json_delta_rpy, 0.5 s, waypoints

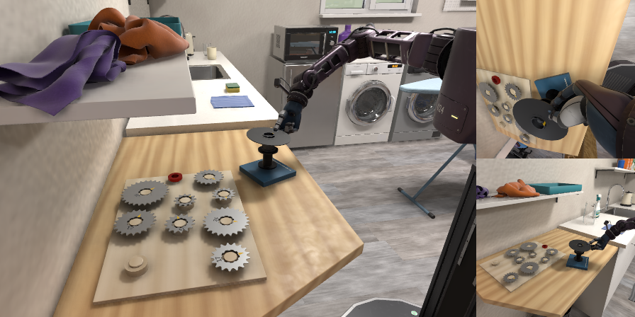R 495 -164 1000, 43 89 -11, 6 -15 -99, 0, tips 11 36 103, 19 44 104, 5 44 104, -9 36 47, -18 35 42. Base. Camera 532 716 1335, 7 -90 -44, -100 -8 0

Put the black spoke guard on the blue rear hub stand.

{"arm": {"position": {"x": 0.6, "y": 0.1, "z": -29.4}, "rotation": {"roll": 0.0, "pitch": 0.0, "yaw": -0.1}, "thumb": {"thumb_x": 3.9, "thumb_y": 35.9, "thumb_z": -24.9}, "index": {"index_x": -2.8, "index_y": -17.4, "index_z": -9.9}, "middle": {"middle_x": -0.7, "middle_y": -13.7, "middle_z": -7.6}, "ring": {"ring_x": -0.2, "ring_y": 0.2, "ring_z": -0.3}, "little": {"little_x": 0.6, "little_y": -1.0, "little_z": 0.8}}, "base": {"forward": 0.1, "left": 0.2, "turn_left": 0.0}}
